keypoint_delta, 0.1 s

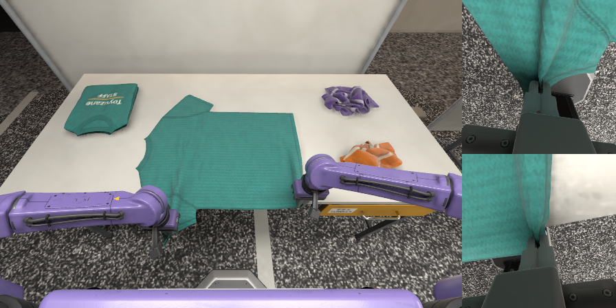R 242 664 271, 0 100 1, 100 0 -1, 5. L -197 664 177, 0 100 0, 100 0 -1, 4. Base. Head 0 54. Camera 1475, 0 81 58, 100 0 0

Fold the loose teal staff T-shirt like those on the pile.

R500500479496500499505500499 L499500479495499500504499500 E500500
